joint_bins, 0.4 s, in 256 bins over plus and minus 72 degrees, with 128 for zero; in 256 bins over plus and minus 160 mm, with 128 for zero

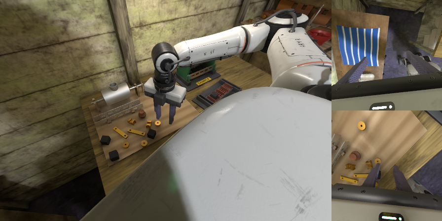R joints 90 70 -100 126 -96 82 128, 356 -291 85, 0 0 -100, -95 -31 0, 45. L joints -34 128 37 86 121 -89 19, 466 398 295, 0 0 -100, 0 -100 0, 128. Torso joints 384. Base. Head -46 50. Camera 124 -55 528, 45 -46 -77, -72 -70 0

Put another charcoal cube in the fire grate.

123 108 129 124 125 127 136 89 128 128 128 128 128 128 128 255 128 128 128 128 128 128
